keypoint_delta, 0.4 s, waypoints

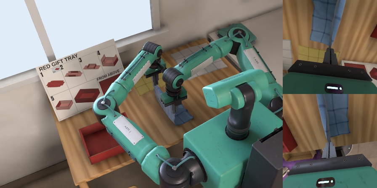R 45 1162 986, 0 100 -1, 92 0 40, 2. L -38 1163 1179, 0 100 0, -91 0 -41, 2. Base. Camera 2040, -7 72 69, 100 9 0

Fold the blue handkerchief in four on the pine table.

R487513494504500503496500499 L487514495505500501496500498 B500500500
